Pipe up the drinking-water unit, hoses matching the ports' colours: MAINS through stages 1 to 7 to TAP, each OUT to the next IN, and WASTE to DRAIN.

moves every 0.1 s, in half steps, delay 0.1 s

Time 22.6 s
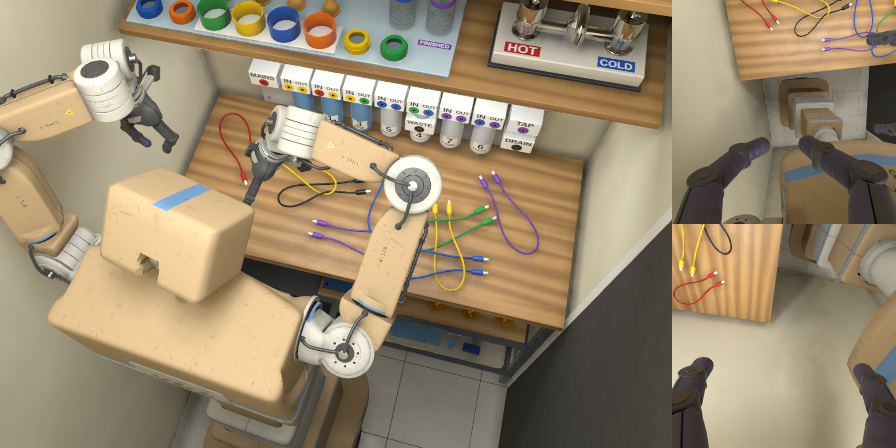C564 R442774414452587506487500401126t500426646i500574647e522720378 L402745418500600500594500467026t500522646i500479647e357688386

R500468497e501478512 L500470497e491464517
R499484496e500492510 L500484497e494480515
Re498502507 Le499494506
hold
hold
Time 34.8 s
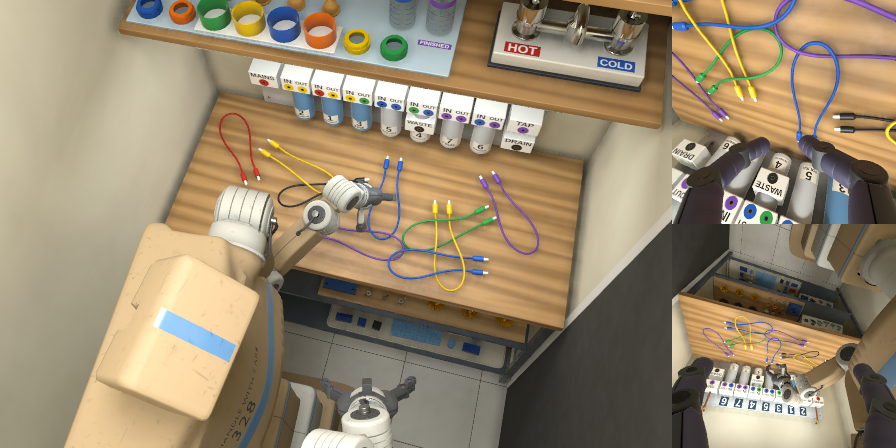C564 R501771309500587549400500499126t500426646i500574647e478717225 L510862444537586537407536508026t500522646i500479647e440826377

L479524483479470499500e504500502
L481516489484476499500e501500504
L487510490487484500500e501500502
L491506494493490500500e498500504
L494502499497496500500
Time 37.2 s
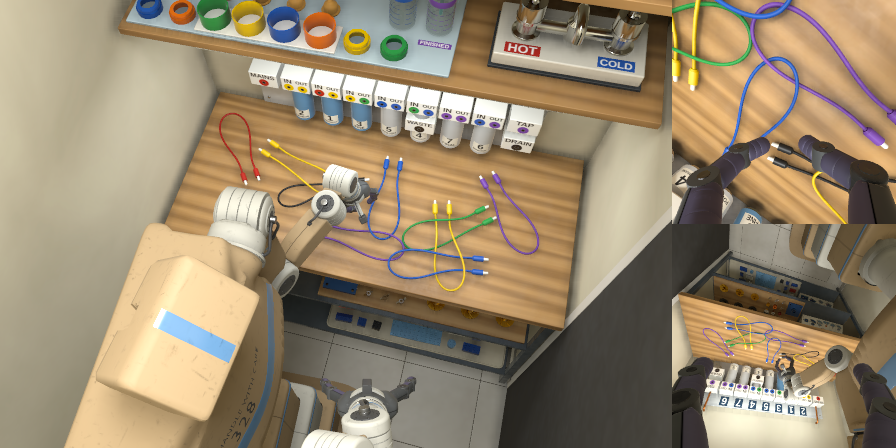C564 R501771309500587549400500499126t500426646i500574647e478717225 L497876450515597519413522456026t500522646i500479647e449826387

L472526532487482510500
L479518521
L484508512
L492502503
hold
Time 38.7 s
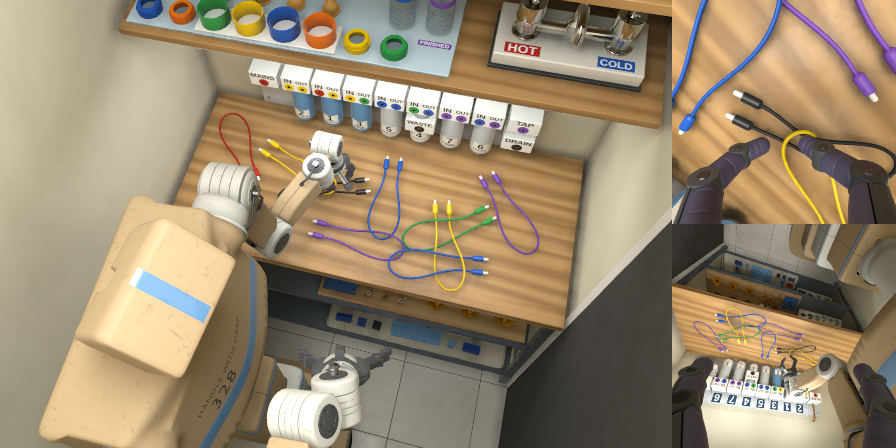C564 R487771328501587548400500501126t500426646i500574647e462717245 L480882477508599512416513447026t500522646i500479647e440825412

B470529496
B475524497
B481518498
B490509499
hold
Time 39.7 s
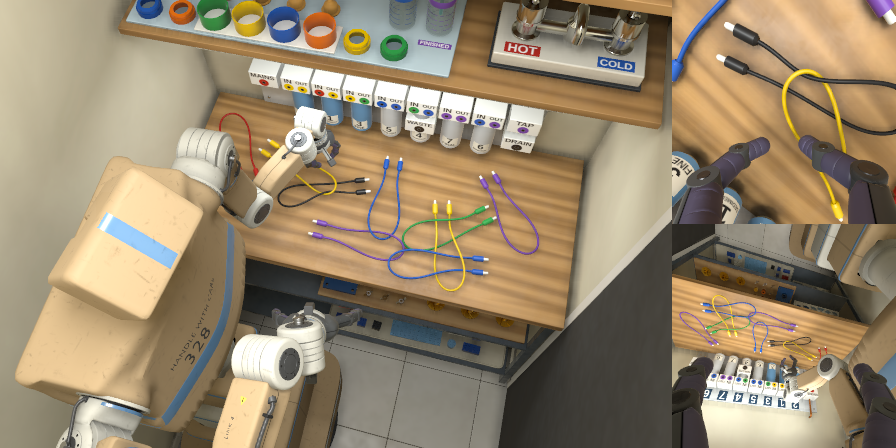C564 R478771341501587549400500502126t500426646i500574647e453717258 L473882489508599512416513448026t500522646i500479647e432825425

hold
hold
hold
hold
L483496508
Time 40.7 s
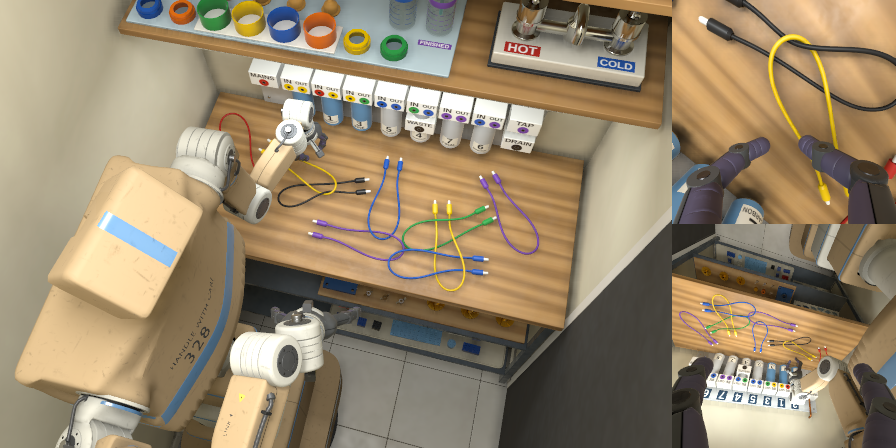C564 R478771341501587549400500502126t500426646i500574647e453717257 L459881498505599510420510441026t500522646i500479647e430824432

L390492574498466514500
L398498568497468512500
L417514553499478508500
L439530539500486507500
L467534520
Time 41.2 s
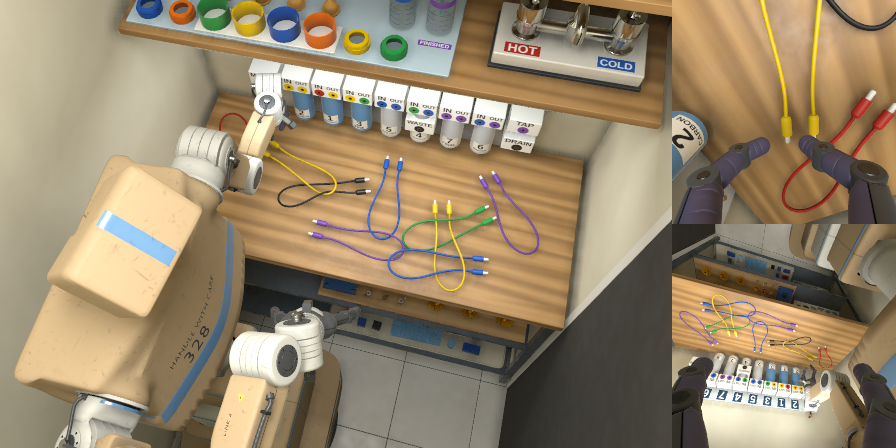C564 R478771341501587549400500502126t500426646i500574647e453717257 L434883516493600507437501422026t500522646i500479647e427820446

L485526507
L496514498
hold
L499498498
hold
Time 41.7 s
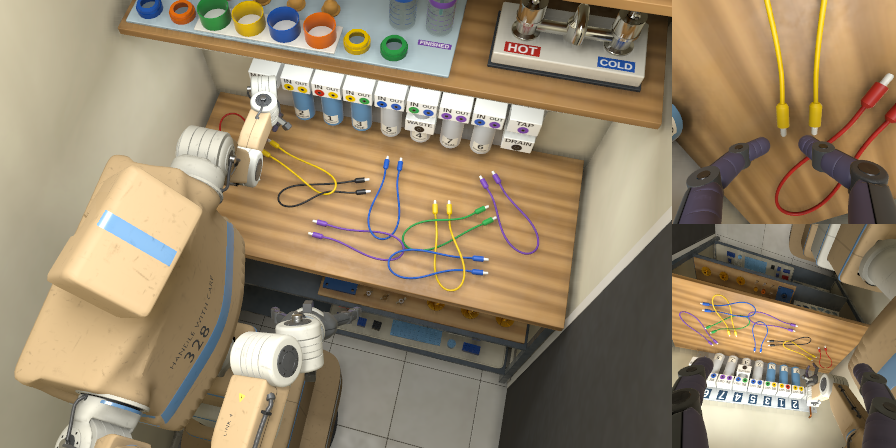C564 R478771341501587549400500502126t500426646i500574647e453717257 L431888518491599507438500421026t500522646i500479647e427819447

hold
L500506497t500499500i500501500
L502518493t500494498i500508497
L502530493500498500500t500498500i500502500
L501538494i500499500
L500536497t500502501
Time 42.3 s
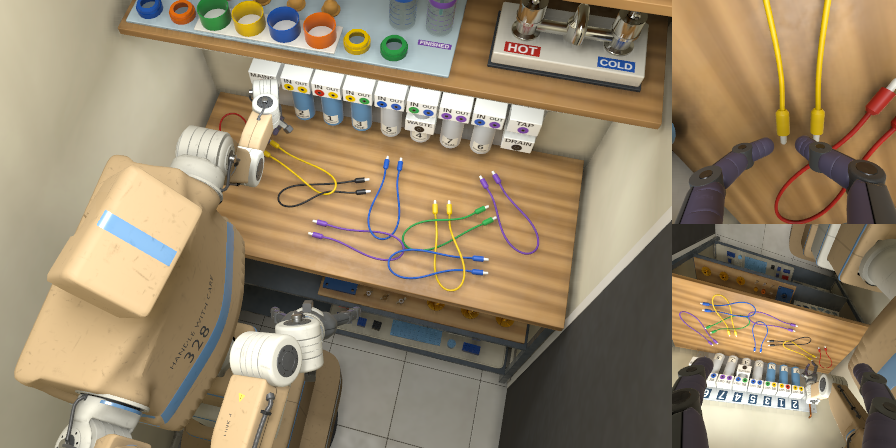C564 R478771341501587549400500502126t500426646i500574647e453717257 L432895517491599507439500421020t500519646i500482646e429819448

L499530498i500498501
L499520498
L499510498
L499502498
hold
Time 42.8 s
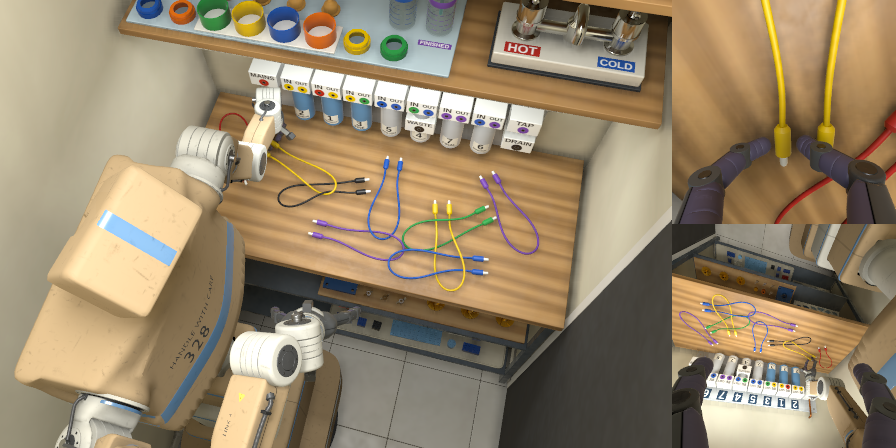C564 R478771341501587549400500502126t500426646i500574647e453717257 L432900517491599507439500421023t500520646i500480647e430817450

hold
L498500497t500495500i500505500
L498504497
Lt500495500i500506500
Lt500495500i500505500
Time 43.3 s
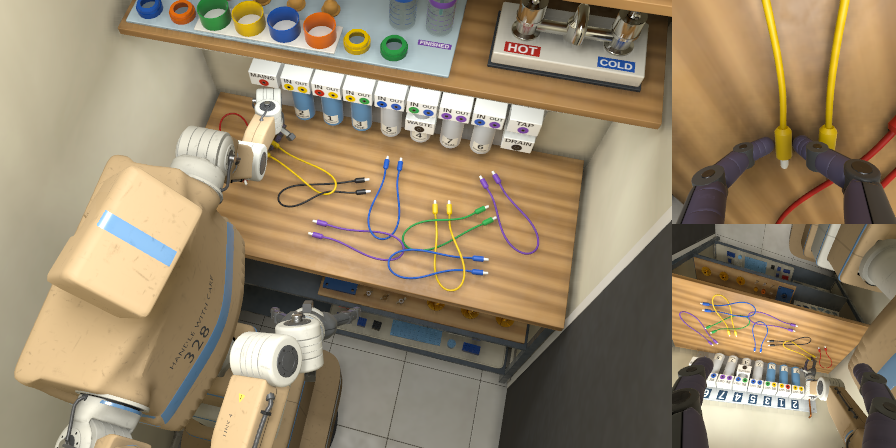C564 R478771341501587549400500502126t500426646i500574647e453717257 L433901517491599507439500421014t500515646i500484647e430817450

Lt500495500i500506500
Lt500495498i500508497
Lt500486493i500522490
L496502498t500478487i500533480
Lt500476486i500535478
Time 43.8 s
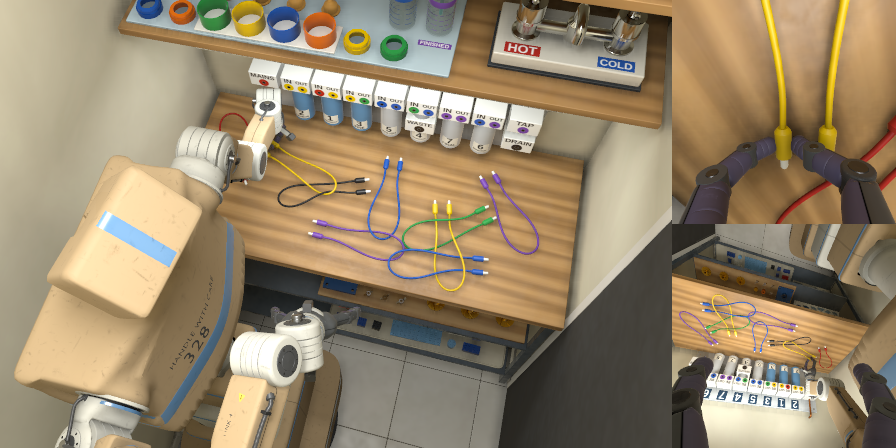C564 R478771341501587548400500502126t500426646i500574647e453717258 L433901517491599507439500421009t500513645i500486646e430817451

L496496498t500476487i500535479
L498480497
L498460497502502499500
L501430492504512499500
L508410484510526500500
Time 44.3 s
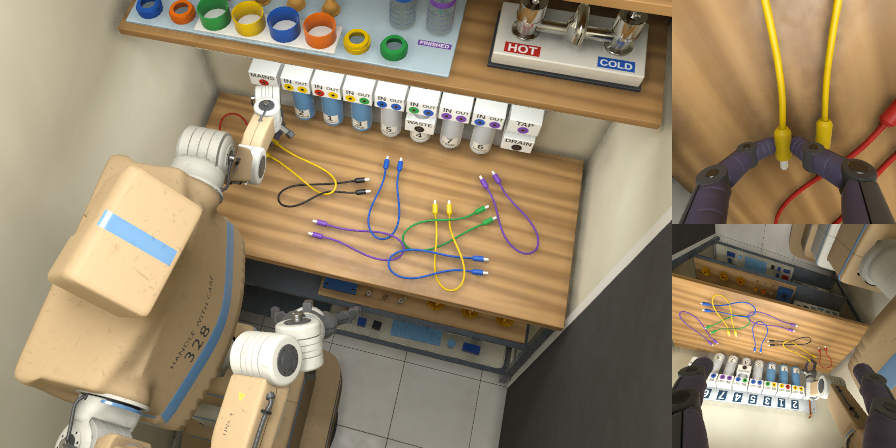C564 R478771341501587548400500502126t500426646i500574647e453717257 L433894516491599509437501423009t500512645i500487646e428820446

L525402473514540499500
L546408465516550498500
L564416461514558499500
L573426464511562501500
L576430467502564503500
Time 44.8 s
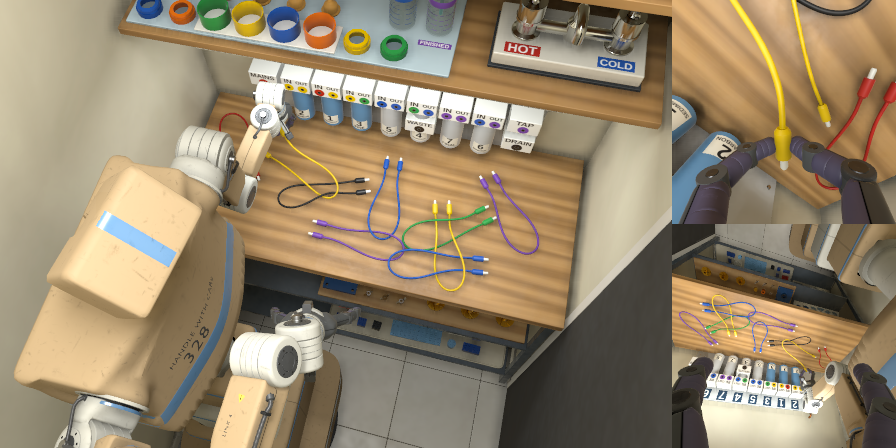C564 R478771341501587548400500502126t500426646i500574647e453717257 L448869508500597524407509464009t500512645i500487646e423825432

L576432467496564505500
L578430468492564506500
L579432472486560508500
L579434495483554508500
L579440520482546509500
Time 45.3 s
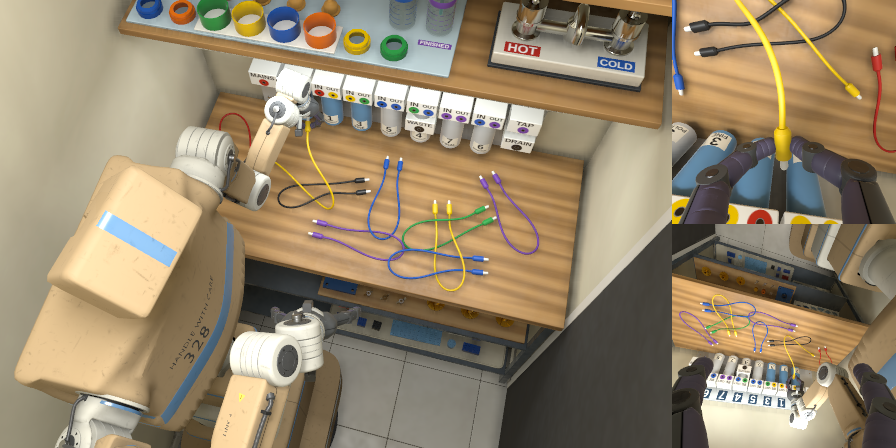C564 R478771341501587549400500502126t500426646i500574647e453717257 L469853503504599513401502516009t500512645i500487646e435822438

L557468545488530507500
L533494556494516502500
L513508543497506500500
L505510526
L500506510
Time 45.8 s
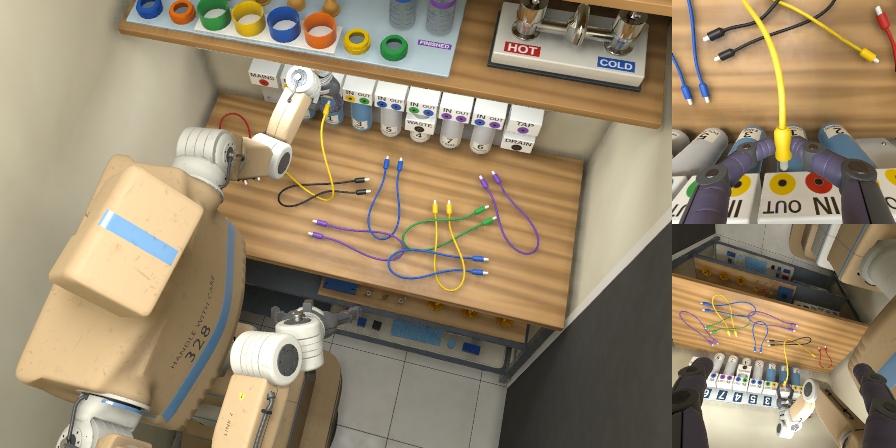C564 R478771341501587549400500502126t500426646i500574647e452717257 L476853513502600507403500526009t500512645i500487646e444814451

L498500501502500499500
hold
hold
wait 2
L501502502497500500500t500473484i500540473
L505508506494500502500t500465476i500549459
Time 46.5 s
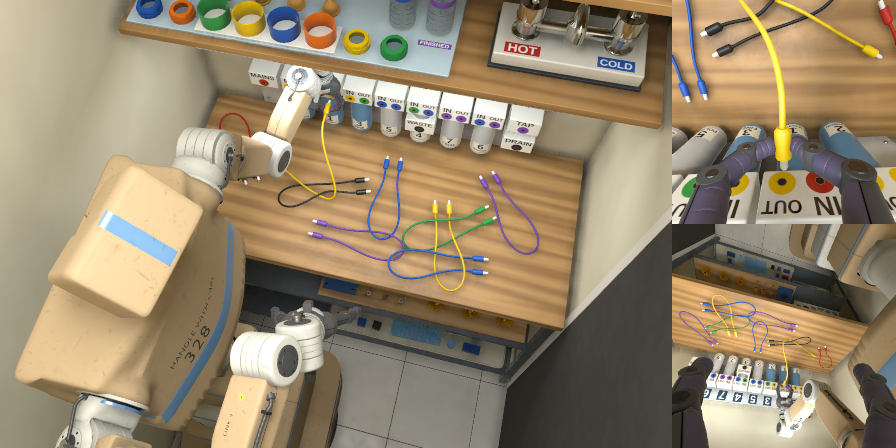C564 R478771341501587548400500502126t500426646i500574647e453717257 L477853514502600508403500526009t500512645i500487646e444814452

L505504514t500463474i500550457
L505498516
L502496516i500551457
L501496514t500464475
L500496513
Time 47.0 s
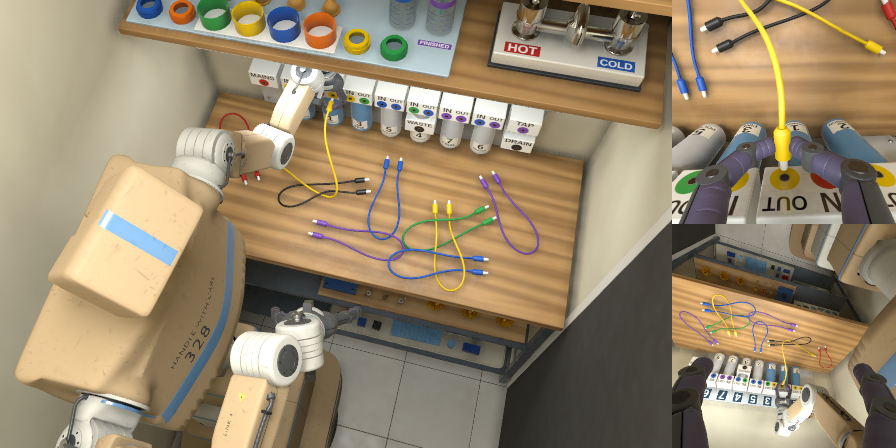C564 R478771341501587548400500502126t500426646i500574647e452717257 L478855517501600505403500526008t500512645i500487646e446810456

L500494510
L502494509
L501494512
L501494512
L503494513
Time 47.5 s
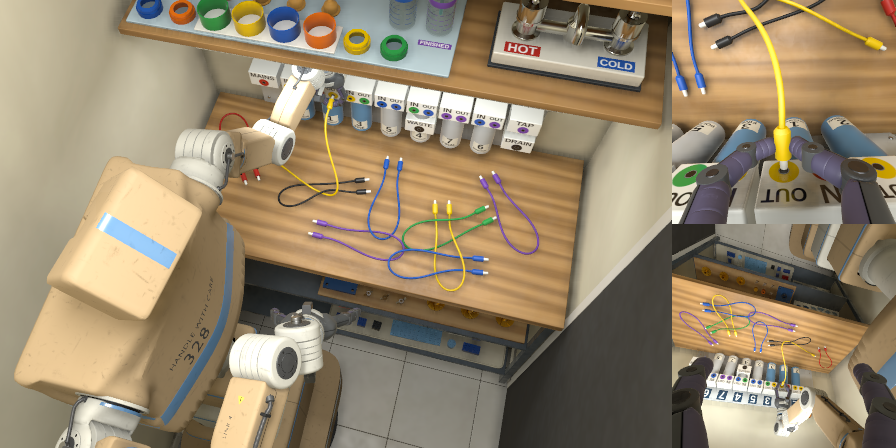C564 R478771340501587549400500502126t500426646i500574647e453717258 L479854519501600504403500526008t500512645i500487646e447809458

L501496514
L501498512
L501496512
hold
hold
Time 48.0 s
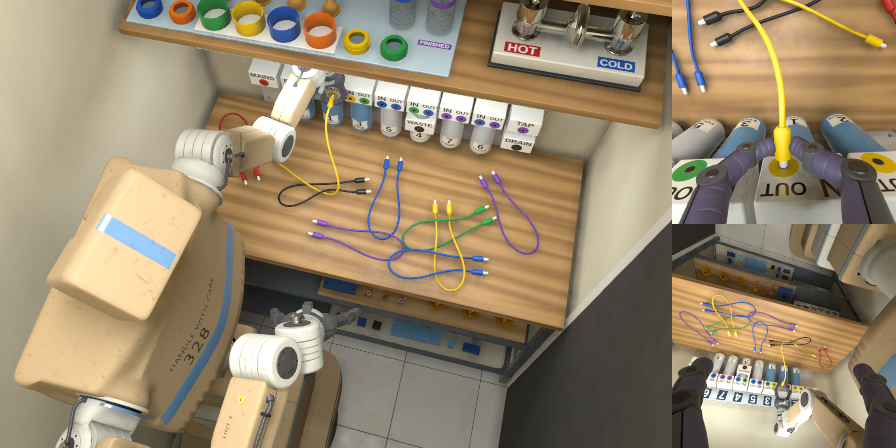C564 R478771340501587549400500502126t500426646i500574647e453717258 L479854520501600505403500526008t500511645i500487646e447808459

hold
hold
hold
L502496509
L503496513
L505496519
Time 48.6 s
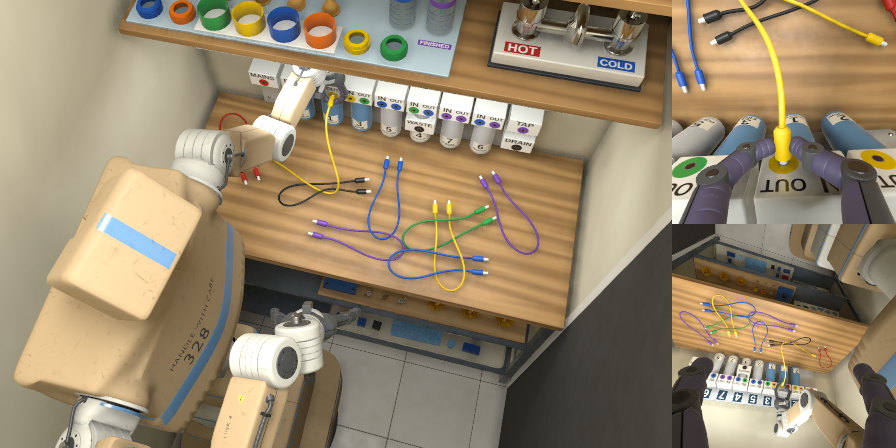C564 R478771340501587549400500502126t500426646i500574647e453717258 L479854521501600504403500526008t500511645i500487646e447807459

L505496524
L505496526
L506496531
L507496532
L507498532
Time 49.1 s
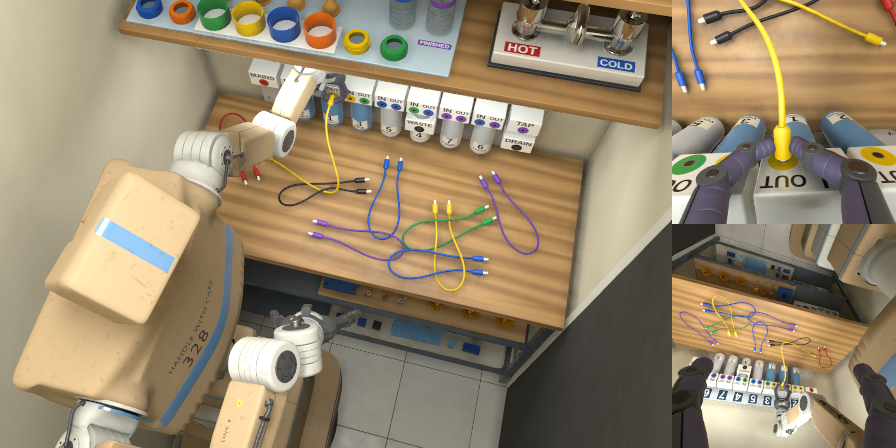C564 R478771340501587549400500502126t500426646i500574647e453717258 L480853522501600504404500526008t500511645i500487646e448805462

L503500520
L503500513
L499500506
L497500500
L498500497
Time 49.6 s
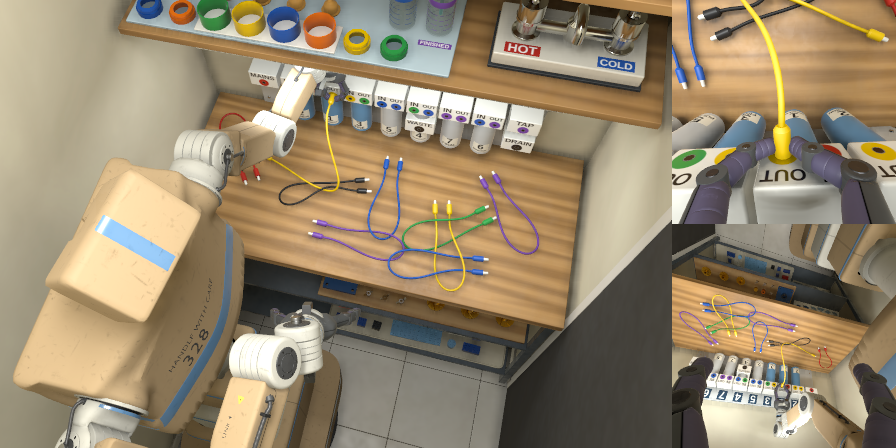C564 R478771341501587548400500502126t500426646i500574647e453717258 L480853522501600505404500526008t500511645i500487646e448806461

hold
hold
hold
Lt500480489i500531483
L497498500t500499500i500501500
L498498501t500502500i500498500
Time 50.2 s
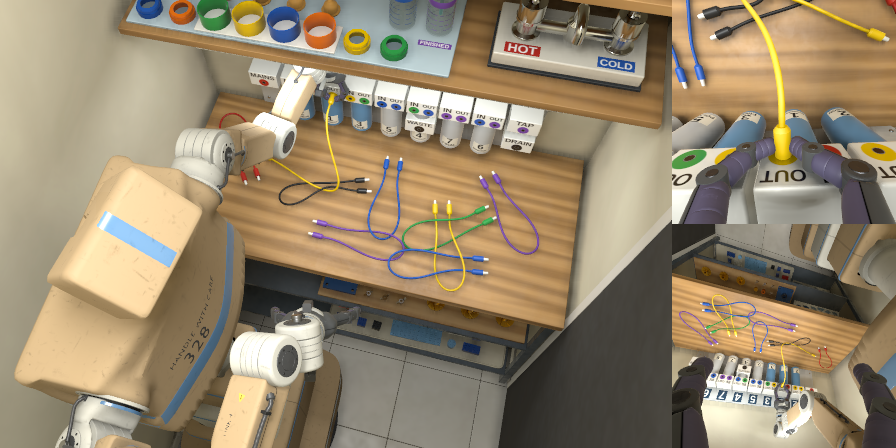C564 R478771341501587549400500502126t500426646i500574647e453717258 L480853522501600505403500526010t500512645i500486646e447807460

L497496500t500504500i500497500
L496484491i500498500
L489470476502498499500
L477460447511488494500t500501500i500499500
L460460425521476489500t500502501i500498500
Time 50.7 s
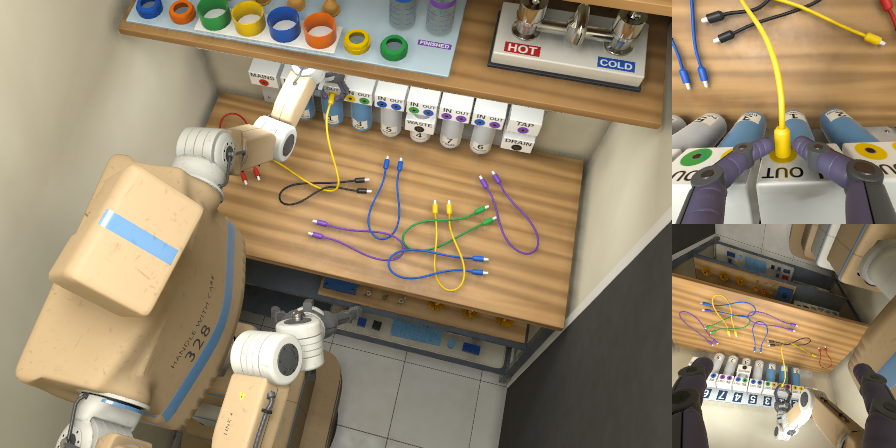C564 R478771341501587548400500502126t500426646i500574647e452717257 L477848516504599511402501521017t500517645i500483646e446811455

L430478428528464484500t500503501e425570409
L403502449531454481500
L393528482527446482500
L394546506521440484500
L402564520511438489500t500501500
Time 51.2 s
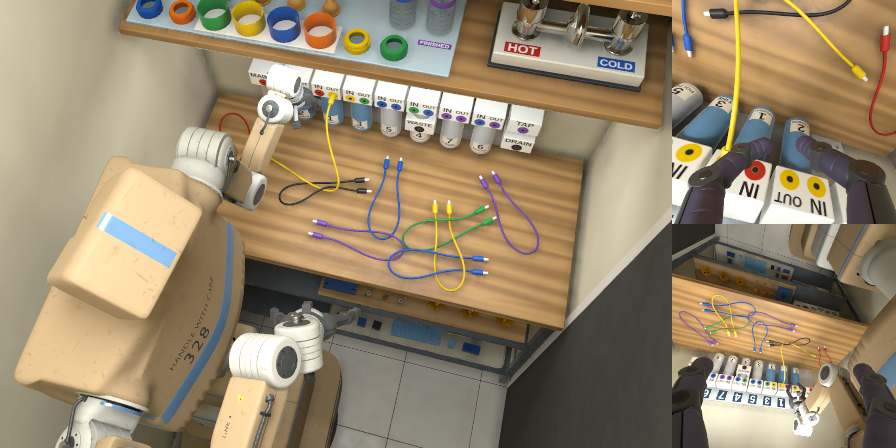C564 R478771341501587549400500502126t500426646i500574647e453717258 L455851509508593535403515482021t500519646i500481646e425824432

L410574521501438492500
L417582513486438495500
L420586504476440498500
L423586488470446500500
L432584474467452503500
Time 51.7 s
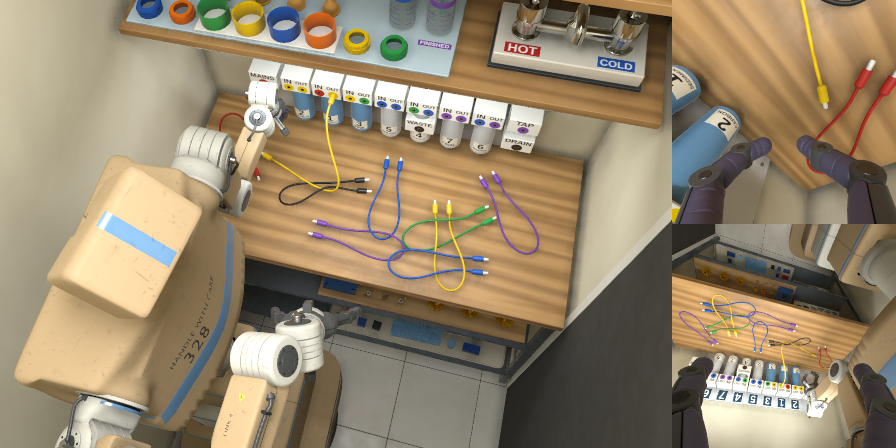C564 R478771341501587549400500502126t500426646i500574647e453717258 L434874511494597523426512434022t500520646i500481646e420824432

L452580474473464501500
L471572479481478502500
L489552489491490502500
L495532494
L499512498
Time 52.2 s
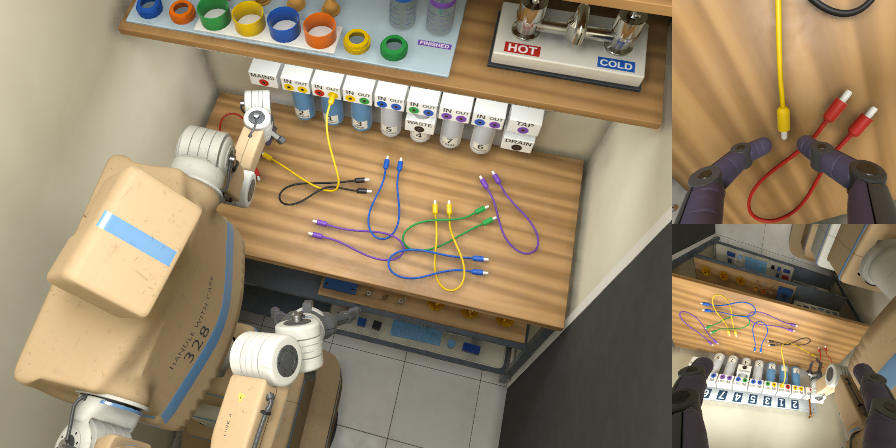C564 R478771341501587549400500502126t500426646i500574647e453717257 L427891506490599507440499420022t500520646i500481646e423823436

L497502500
hold
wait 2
L499500498
L499506498
L499508498
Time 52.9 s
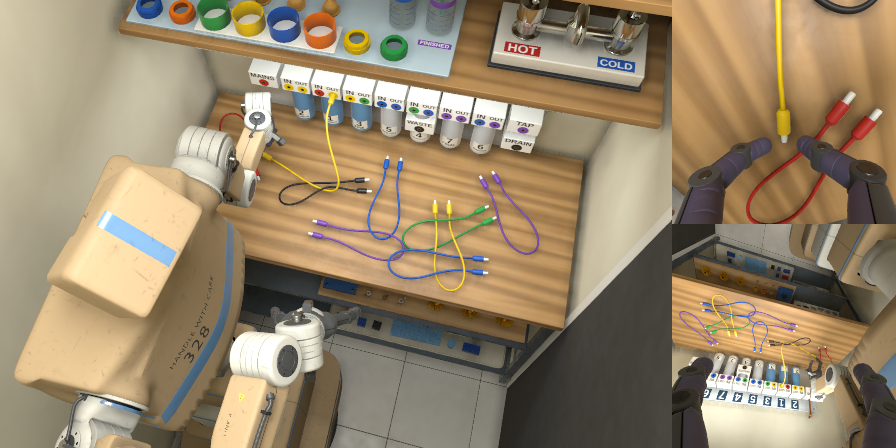C564 R478771341501587549400500502126t500426646i500574647e453717257 L427892506490599507440500420022t500520646i500481646e423823436

L498508497
L498508497
L498510497
L499510498
L499510498500500497500
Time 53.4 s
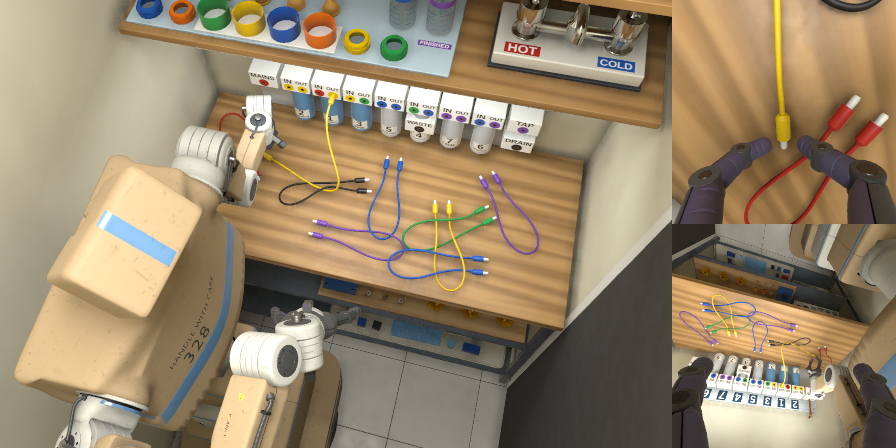C564 R478771341501587549400500502126t500426646i500574647e453717257 L427895506490599507440500420022t500520646i500481646e424823436

L499508498
L499508498
L496508498
L496508498
L496508498
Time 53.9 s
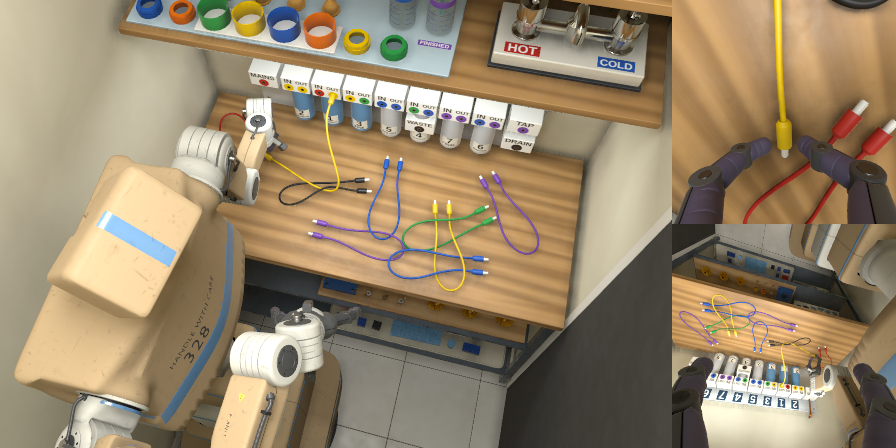C564 R478771341501587549400500502126t500426646i500574647e453717257 L427898506491599507440500420022t500520646i500481646e425823437

L499506498
L499504498
L499504498
L497504500
L497504500
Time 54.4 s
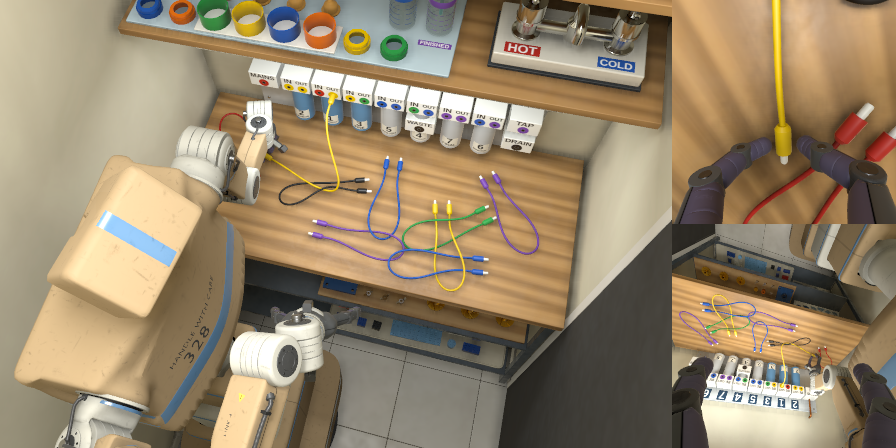C564 R478771341501587549400500502126t500426646i500574647e453717257 L427900506491599507440500420022t500520646i500481646e426823437

L499504498
L499504498
L499496498
Li500499501
L497498500
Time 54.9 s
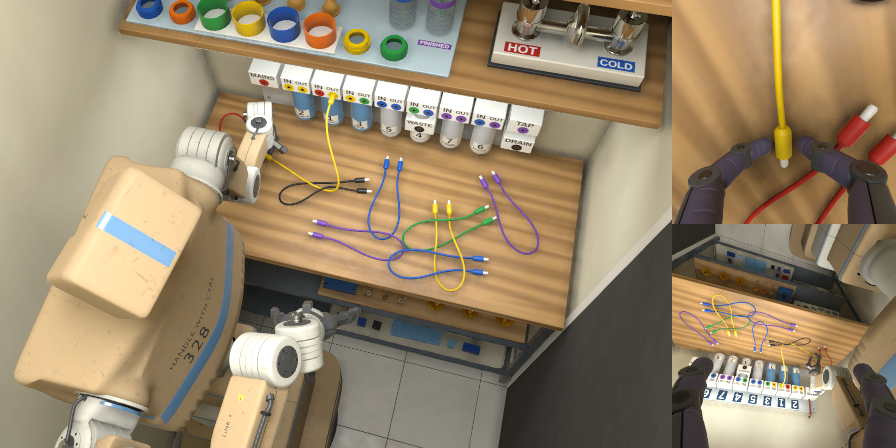C564 R478771341501587549400500502126t500426646i500574647e453717258 L427901506491599507440500420023t500520646i500481646e426823438

hold
hold
hold
Lt500496500i500505500
L497500500
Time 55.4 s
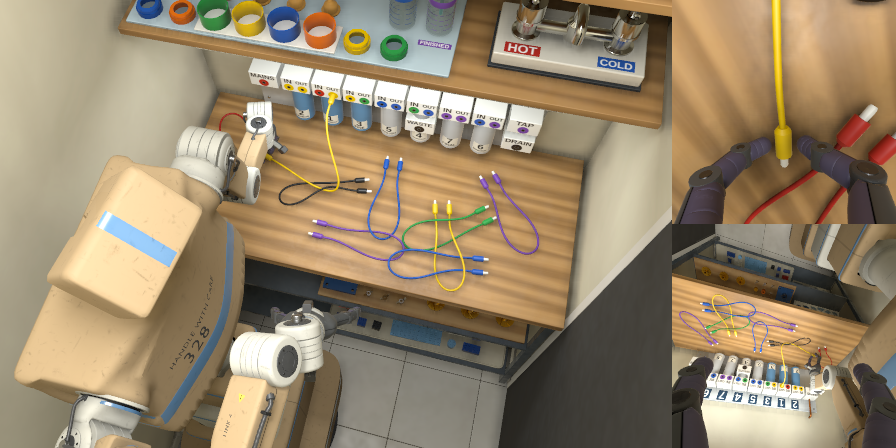C564 R478771341501587549400500502126t500426646i500574647e453717257 L427901506492599507440501420019t500518646i500482647e426823437

Lt500496501i500506500
L498500497t500496500i500505500
Lt500495500i500505500
Lt500499499i500502499
Lt500491496i500515493
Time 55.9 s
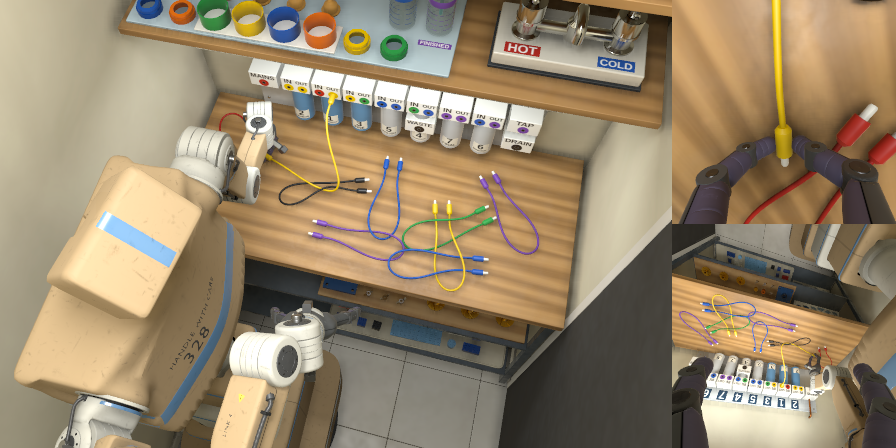C564 R478771341501587549400500502126t500426646i500574647e453717258 L427901506491599507440501420013t500515646i500486647e426823438

Lt500482491i500528485
Lt500475487i500536479
L499498498i500534480
L499482498
L499462498503502500500
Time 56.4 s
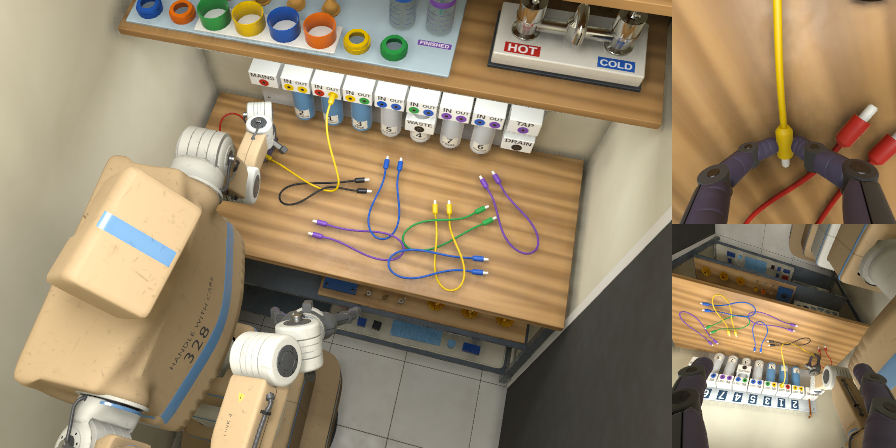C564 R478771341501587548400500502126t500426646i500574647e453717258 L427899506491599507440500420009t500514645i500488646e426823437

L499432498507516500500
L503410498513534500500
L512400499517552502500
L520400500518564504500
L528402504512572506500
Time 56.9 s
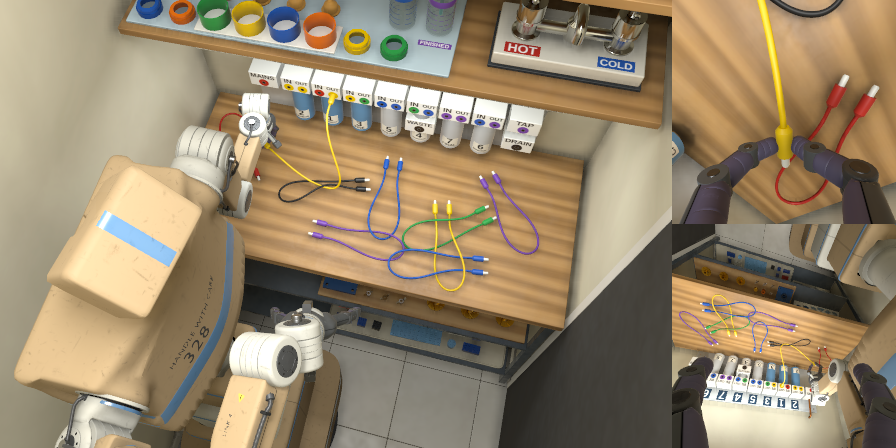C564 R478771341501587549400500502126t500426646i500574647e453717257 L431876506496597523413507451009t500514645i500488646e420825428

L533406507505574506500
L536408510496572508500
L538410516489572509500
L538416534482568509500
L539430554478558507500
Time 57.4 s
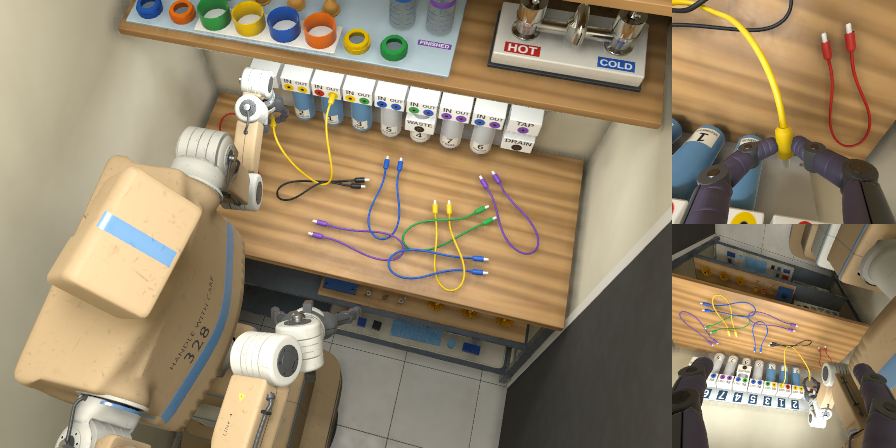C564 R478771341501587549400500502126t500426646i500574647e453717258 L440856511502598518400500506009t500513645i500488646e430823438

L533458566482540503500
L523490563491520502500
L514508547497508500500
L507512525
L500506507
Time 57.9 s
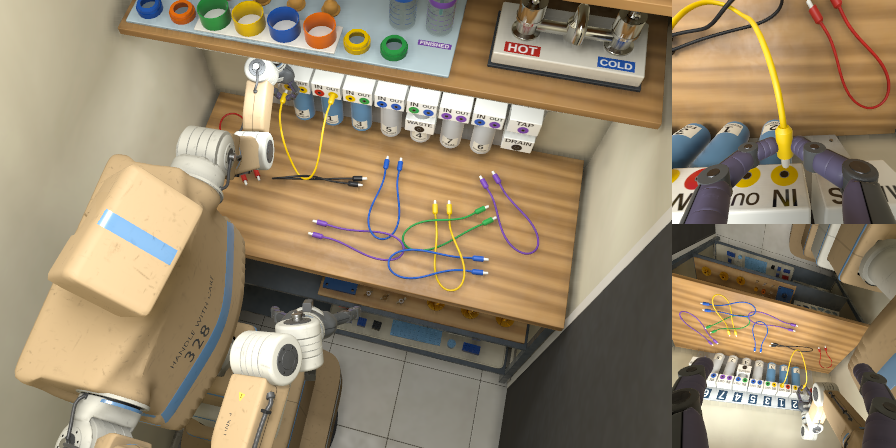C564 R478771341501587549400500502126t500426646i500574647e452717257 L447853524502600508404500526009t500513645i500488646e434814455

hold
L497498500
L497498500500500500500
hold
Lt500472484i500538475
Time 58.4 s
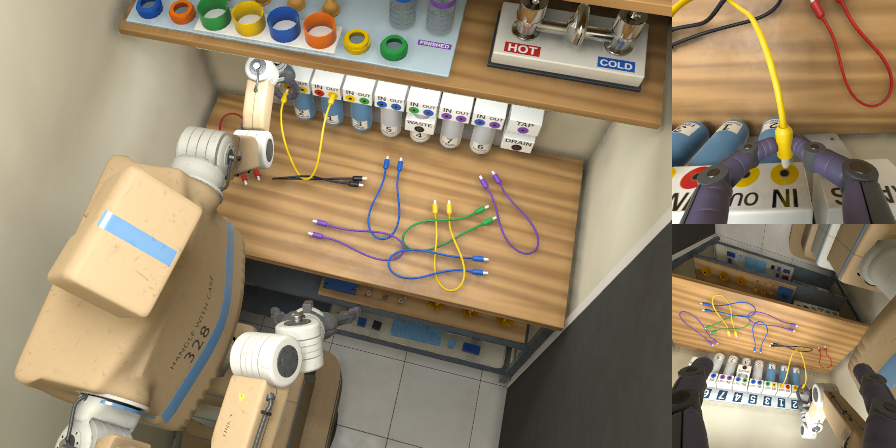C564 R478771341501587548400500502126t500426646i500574647e453717257 L447853525502600509404500526009t500513645i500488646e434814456

L501496504496500501500t500464475i500548461
L503496510493502500500t500463474i500549459
L503496513496502501500i500549458
L501496512498500501500
L501496512
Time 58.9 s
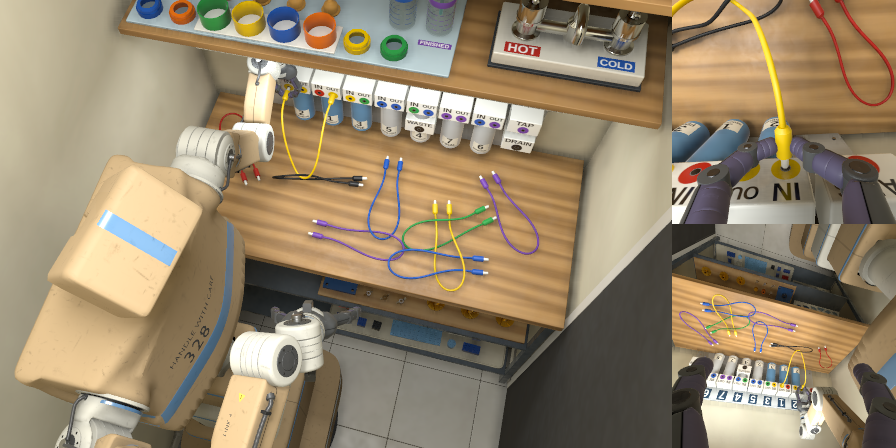C564 R478771341501587549400500502126t500426646i500574647e453717257 L448853528501600505404500527008t500512644i500488645e435811460

L501496512
L502496516
L503496520
L503498520
L504496522
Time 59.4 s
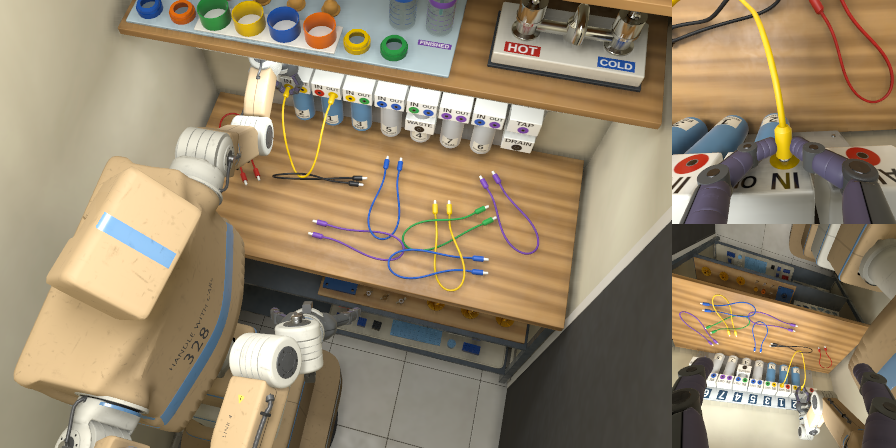C564 R478771340501587549400500502126t500426646i500574647e453717258 L448853530501600504404500527008t500512644i500488645e435808463

L504498525
L504498522
L504498522
L503498520
L503498513
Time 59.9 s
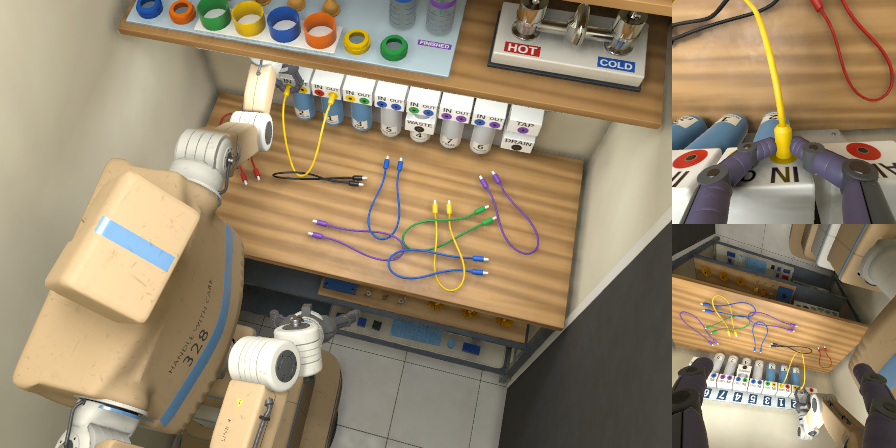C564 R478771340501587549400500502126t500426646i500574647e453717258 L448853531501600504404500527008t500512644i500488645e435806465

L499498506
L497498500
L498498497
L498498497
hold
